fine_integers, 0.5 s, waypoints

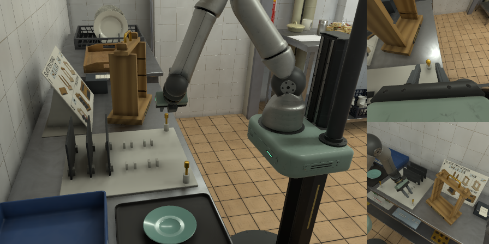R 423 -189 127, -3 -72 -69, -100 5 -1, 38. Base. Camera 671 949 650, -24 -86 -45, -97 25 2
42322,-18904,12700,16965,-17879,7316,3823,0,0,0

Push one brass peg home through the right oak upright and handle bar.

42257,-18706,11864,17129,-17717,7267,3823,-23,1,0
